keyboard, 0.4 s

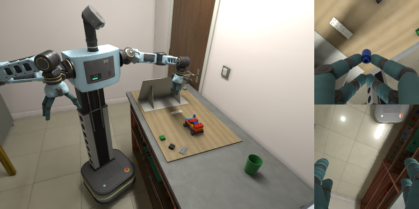R -398 449 643, 0 100 0, 72 0 70, 112, tips 19 -66 131, 19 66 131, -19 66 131, -19 -66 131. L 149 578 1100, -14 99 4, -34 -1 -94, 10, tips 18 12 130, 19 -14 130, -19 -6 130, -19 4 131. Base. Camera 1702, 2 53 85, 100 -4 0

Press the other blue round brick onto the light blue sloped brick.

R> a1 L> d58 f67 s48 x10
